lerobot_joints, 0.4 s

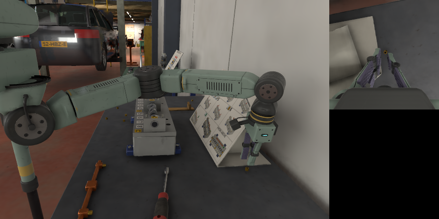R joints -31 101 92 67 89 99 150, 861 20 52, 2 20 -98, -8 -98 -20, 17. Torso joints 601. Base. Camera 538 -560 418, 8 94 -33, 100 -8 2
{"j1.pos": -31.4, "j2.pos": 101.2, "j3.pos": 91.6, "j4.pos": 67.1, "j5.pos": 88.8, "j6.pos": 98.7, "j7.pos": 150.0, "grip.pos": 14, "t1.pos": 600.7, "forward.pos": 0.0, "left.pos": 0.0, "turn_left.pos": 0.0}

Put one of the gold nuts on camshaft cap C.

{"j1.pos": -31.6, "j2.pos": 100.6, "j3.pos": 92.0, "j4.pos": 67.6, "j5.pos": 89.1, "j6.pos": 98.1, "j7.pos": 149.7, "grip.pos": 14, "t1.pos": 600.7, "forward.pos": 0.0, "left.pos": -0.2, "turn_left.pos": 0.0}
